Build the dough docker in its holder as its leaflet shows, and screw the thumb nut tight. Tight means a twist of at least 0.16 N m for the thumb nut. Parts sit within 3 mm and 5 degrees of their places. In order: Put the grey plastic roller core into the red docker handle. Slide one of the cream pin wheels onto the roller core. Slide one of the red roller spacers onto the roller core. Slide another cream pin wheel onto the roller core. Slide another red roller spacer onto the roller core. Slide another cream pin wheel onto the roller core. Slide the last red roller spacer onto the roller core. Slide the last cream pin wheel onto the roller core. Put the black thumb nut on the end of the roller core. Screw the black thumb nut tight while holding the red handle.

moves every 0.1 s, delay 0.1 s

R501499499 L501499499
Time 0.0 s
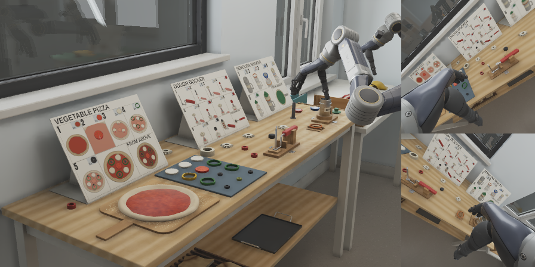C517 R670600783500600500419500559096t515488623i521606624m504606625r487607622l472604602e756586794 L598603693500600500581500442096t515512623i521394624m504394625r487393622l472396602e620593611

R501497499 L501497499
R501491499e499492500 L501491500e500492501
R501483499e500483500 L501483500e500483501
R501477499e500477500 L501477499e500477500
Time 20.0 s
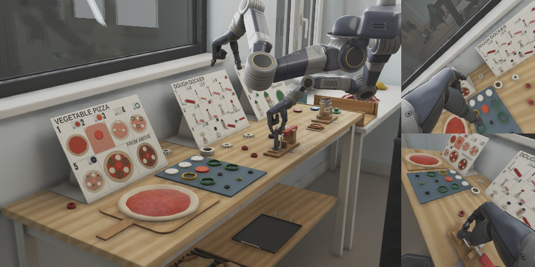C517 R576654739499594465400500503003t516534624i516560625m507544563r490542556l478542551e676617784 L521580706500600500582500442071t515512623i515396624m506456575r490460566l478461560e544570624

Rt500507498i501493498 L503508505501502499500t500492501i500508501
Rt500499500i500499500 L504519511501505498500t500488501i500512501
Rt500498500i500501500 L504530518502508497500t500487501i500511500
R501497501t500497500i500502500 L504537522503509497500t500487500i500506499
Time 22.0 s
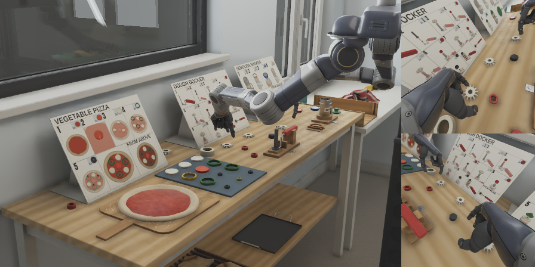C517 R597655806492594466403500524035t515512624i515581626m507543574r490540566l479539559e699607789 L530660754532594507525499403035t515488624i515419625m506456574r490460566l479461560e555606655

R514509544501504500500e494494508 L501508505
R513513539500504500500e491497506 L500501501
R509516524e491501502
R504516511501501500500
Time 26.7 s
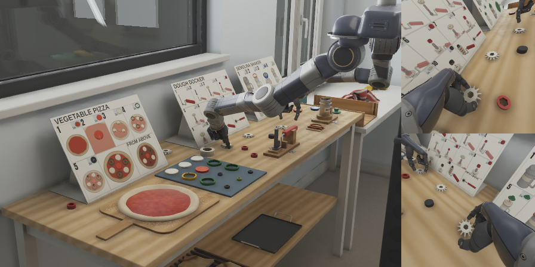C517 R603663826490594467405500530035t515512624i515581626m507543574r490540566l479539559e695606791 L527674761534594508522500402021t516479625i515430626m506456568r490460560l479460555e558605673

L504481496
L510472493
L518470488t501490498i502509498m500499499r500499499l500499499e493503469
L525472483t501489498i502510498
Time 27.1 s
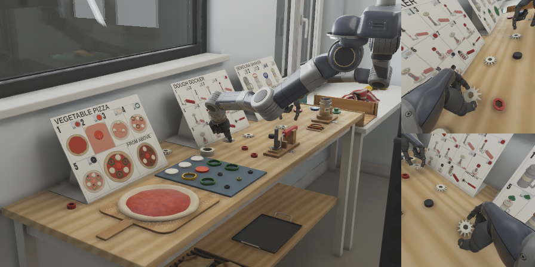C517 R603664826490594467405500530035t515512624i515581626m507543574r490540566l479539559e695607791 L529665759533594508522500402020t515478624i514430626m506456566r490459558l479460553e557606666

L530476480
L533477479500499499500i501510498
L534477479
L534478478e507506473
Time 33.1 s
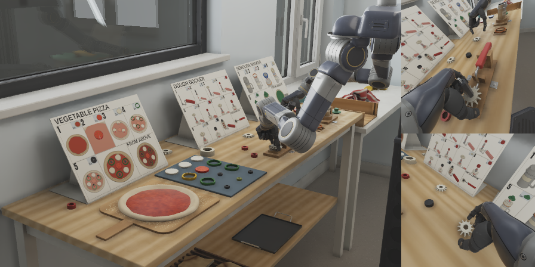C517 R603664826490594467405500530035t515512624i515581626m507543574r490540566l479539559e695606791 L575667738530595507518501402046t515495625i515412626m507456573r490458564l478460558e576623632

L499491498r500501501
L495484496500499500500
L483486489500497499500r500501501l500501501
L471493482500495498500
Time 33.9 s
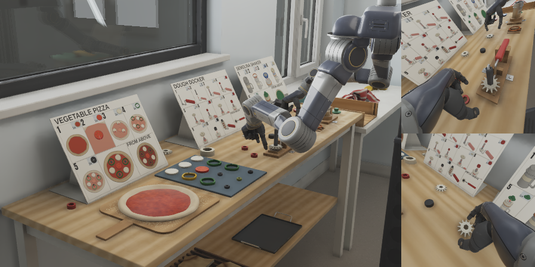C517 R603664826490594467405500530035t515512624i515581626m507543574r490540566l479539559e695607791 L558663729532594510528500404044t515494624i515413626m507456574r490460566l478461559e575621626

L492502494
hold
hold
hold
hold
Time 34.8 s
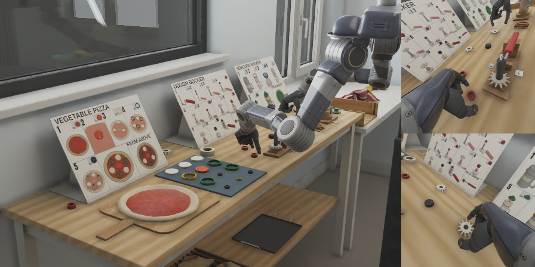C517 R603663826490594467405500530035t515512624i515581626m507543574r490540566l479539559e695607791 L554669729533594510529500404031t515485624i515421626m507456574r490460566l478461559e574620627

L499513502500499501500i500503500
L500511499t500502500
L500507498t500497500i500507499m500500499r500500499l501500499
Lt500497500i500501500m499500500r500500501l501500500
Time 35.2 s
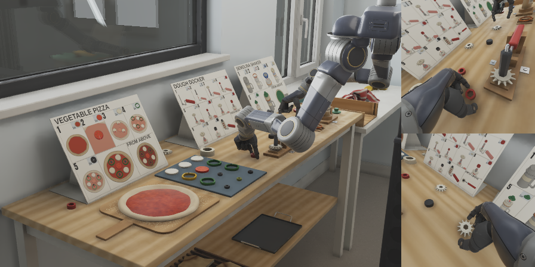C517 R603663826490594467405500530035t515512624i515581626m507543574r490540566l479539559e695607791 L553674730532594510530500405028t515484624i515426626m507456574r490460566l478461559e575622629

L501501499t500496500i500503500r499500500
Lt499497500i500497500m500500501r500500501l500500501
Lt500495500i500504500
Lt499488500i500510500
Lt499487500i500511500
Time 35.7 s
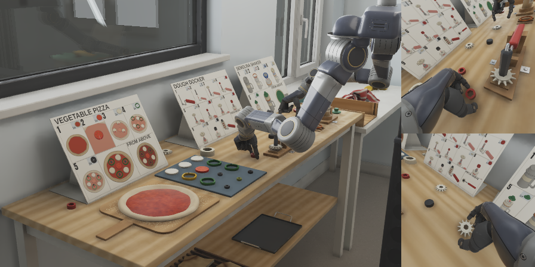C517 R603664826490594467405500530035t515512624i515581626m507543574r490540566l479539559e695607791 L553674730532594510530500405025t516483625i515427625m506457574r490460566l479461560e575622629

Lt499489500i500506500
Lt499499499
Lt499495498i500506498m500500499r500500499l500500499
Lt499491497i501510497m500500497r500500497l500500498
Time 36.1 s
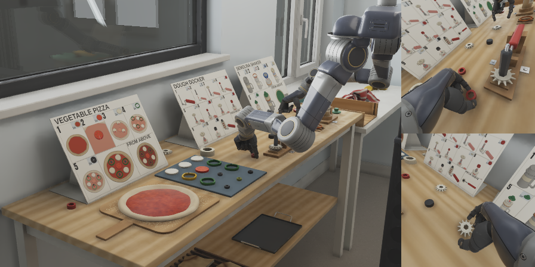C517 R603663826490594467405500530035t515512624i515581626m507543574r490540566l479539559e695607791 L553674730532594510530500405014t516475625i515435626m506457574r490460566l479461560e575622629

Lt500487497i502512496l501500497
Lm500500497r500500497
Lm500500497r500500497l501499497
Li501510497m500500497
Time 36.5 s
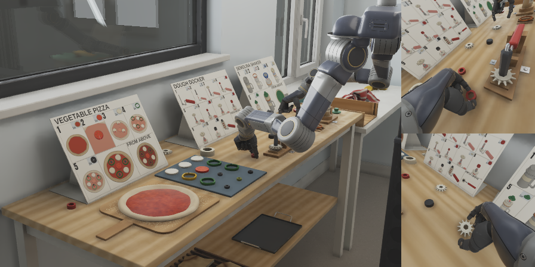C517 R603663826490594467405500530035t515512624i515581626m507543574r490540566l479539559e695607791 L553674730532594510530500405013t516475624i516438625m506456571r491460563l479461557e575622629

Lm500500497r499500497l500500498
Lm500500497r499500497l500500498
L501500499
L501493499m500500497r500499497l500499498
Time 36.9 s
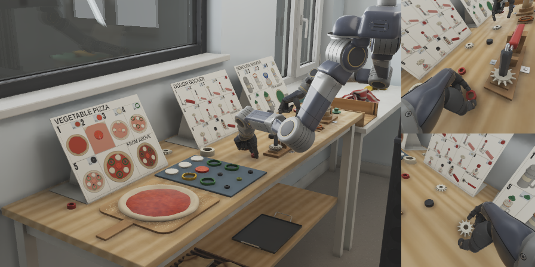C517 R603663826490594467405500530035t515512624i515581626m507543574r490540566l479539559e695607791 L553674730532594510530500405013t516475624i515438625m507456567r490460559l479460554e575622629

L501484500
L504474501500501500500t500491498i501507498m500500497l500499498e491492498
L508467503500502500500t501494499i501504499m500499499r500498499l500499499e487490498
L513464506500503500500m500499501r500499501l500500501e486490502
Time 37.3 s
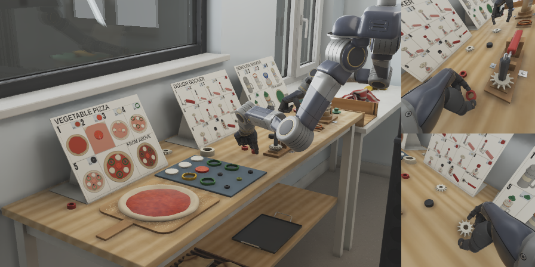C517 R603663826490594467405500530035t515512624i515581626m507543574r490540566l479539559e695606791 L554666731532594509529500404013t515475624i515437625m507456564r490459557l478459552e571619628

L517463509500504500500m500500502e485490505
L519464511500505500500r500500502
L518467510500505500500t500493499i500506499
L515474508500504500500t500494499i500505499m500500501l501500501
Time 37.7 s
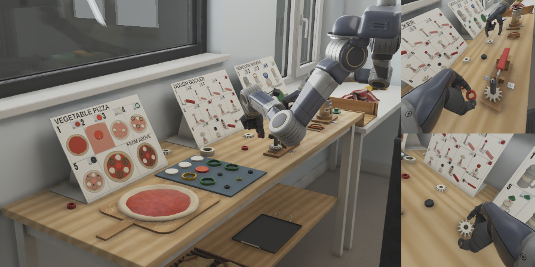C517 R603663826490594467405500530035t515512624i515581626m507543574r490540566l479539559e695606791 L560652734532594508524500403013t516475624i516436625m507456565r490458558l478459553e567616630

L512480506501503500500t500495499
L509486504i501506498
L506490502500501500500
L504493501500501500500
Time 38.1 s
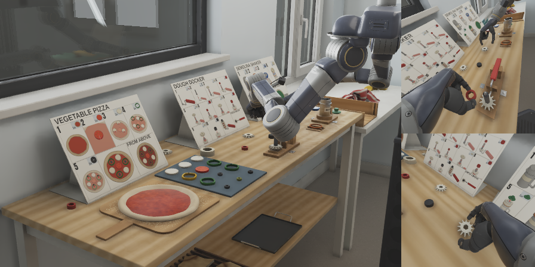C517 R603664826490594467405500530035t515512624i515581626m507543574r490540566l479539559e695606791 L566643738532594507519500402013t516474624i515436625m507456566r490458559l479459554e562613634

L503495501500501499500
L503496500
L502497499500501500500
L501498499
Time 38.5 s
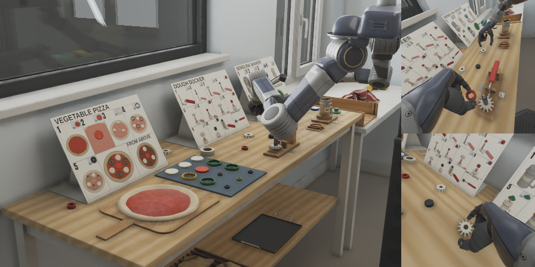C517 R603664826490594467405500530035t515512624i515581626m507543574r490540566l479539559e695606791 L567641738533594506518500402013t516475624i515436625m507456566r490458559l479459554e562612634

hold
hold
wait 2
L510500498500499500500
L519501498500499499500e503503499
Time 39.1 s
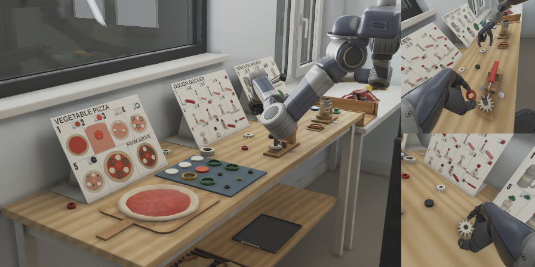C517 R603664826490594467405500530035t515512624i515581626m507543574r490540566l479539559e695606791 L568640738533594506518500402013t516475624i515436625m507456566r490458559l479459554e562613634

L520503498
L515506498
L508510499
L503513499
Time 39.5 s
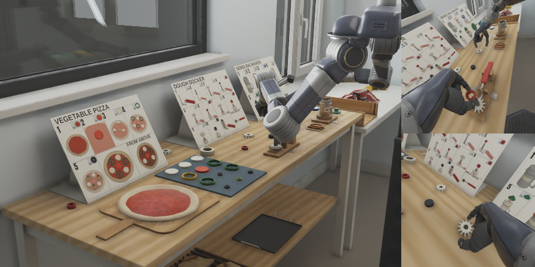C517 R603663826490594467405500530035t515512624i515581626m507543574r490540566l479539559e695607791 L575642738534594506518500402013t516475624i515436625m507456566r490458559l479459554e564614634

L500512499499500500500
L500508499
L501506499
L501505498
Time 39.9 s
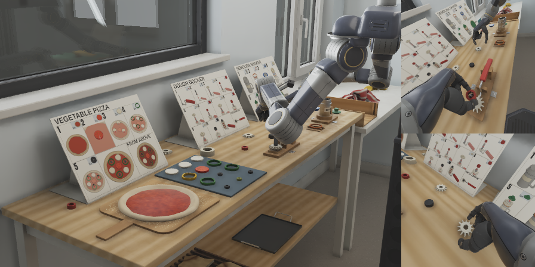C517 R603664826490594467405500530035t515512624i515581626m507543574r490540566l479539559e695607791 L575647738534594505518499402013t516475624i515436625m507456566r490458559l479459554e565616634

L500503498
hold
hold
hold
L501508499
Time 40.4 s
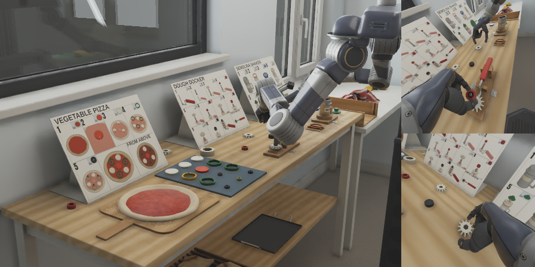C517 R603664826490594467405500530035t515512624i515581626m507543574r490540566l479539559e695607791 L575649738534594505518499402013t516475624i515436625m507456566r490458559l479459554e566617633

L501517499t501494499
L501523499
L500524499e508505498
L500522499e506504498
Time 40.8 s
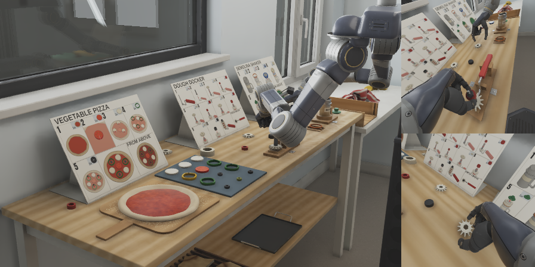C517 R603664826490594467405500530035t515512624i515581626m507543574r490540566l479539559e695607791 L575655738534594505518498402013t516475624i515436625m507456566r490458559l479459554e569619633

L500519498e506504499
L501514498e504504500
L500508499e502502500
L500503499
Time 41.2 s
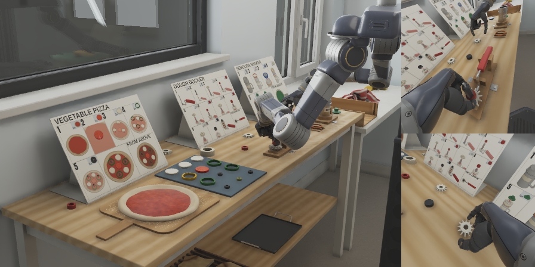C517 R603664826490594467405500530035t515512624i515581626m507543574r490540566l479539559e695607791 L575664738534594505518499402013t516475624i515436625m507456566r490458559l479459554e572621632

hold
hold
R495508501 Lt500497500i500502500
R489517504 Lt500499500i500501500
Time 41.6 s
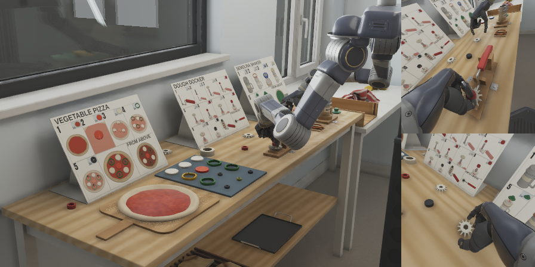C517 R603664826490594467405500530035t515512624i515581626m507543574r490540566l479539559e695607791 L575665738534594505518499402013t516475624i515436625m507456566r490458559l479459554e572621633

R489519504500501500500 Lt500502500i500499500
R492517503 L500499499t500503500i500498500
R496514501 Lt500504500i500496500
R499511499 Lt500507500i500491500m500500502r500501502l500500501
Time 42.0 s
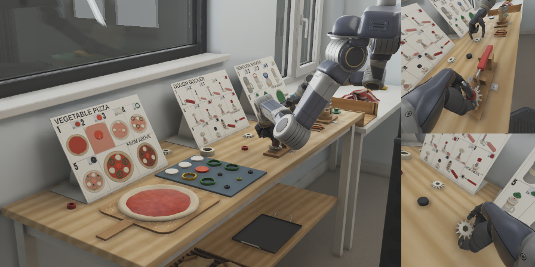C517 R599672828490594467405500531035t515512624i515581626m507543574r490540566l479539559e688608791 L575664738534594505518499402016t516477625i515435625m507456566r490458559l479459554e572621633

R501506499 Lt500505500i500492500m500499503r500500502l500500503
Lt499502500m500500506r500500502
Rt499500500i499500500 Li500498500r500500502l500500503
Li500499500m499501504
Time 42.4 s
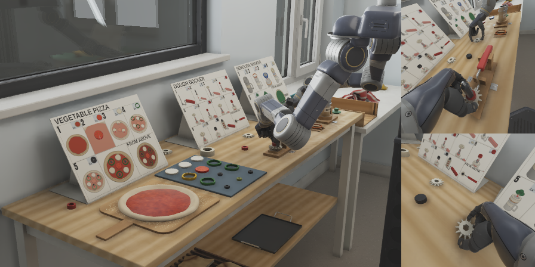C517 R599674829489594467405500531035t516512624i516581626m507543574r490540566l479539559e687609791 L575664738534594505518499402026t515482625i515426625m507456571r490458561l478459556e572621633

Lr500500502
Lr500500502l500501501
Rt499509500i500492500 L500494498500499500500t500504500i500496500m500500501
Rt499512500i500488500 L499484496r500500502
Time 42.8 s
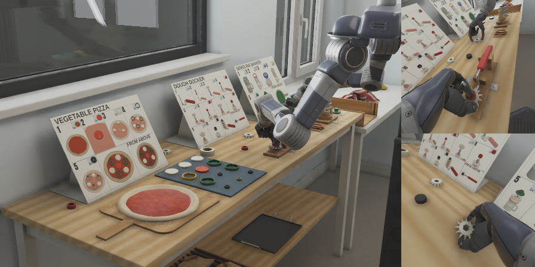C517 R599674829489594467405500531035t516512624i515581626m507543574r490540566l479539559e687609791 L575664738534594505518499402026t515482625i515425626m506457574r490458564l478460558e572621633

Rt499512500i500488500 L493475488500498500500r500501501l501500501
Rt499511500i500492500 L484472475501495500500r500501501
Rt499510500i500492500 L478473465501493500500r500501501l501500501e505493471
Rt499505499i500491499 L475477460500493500500e506491469
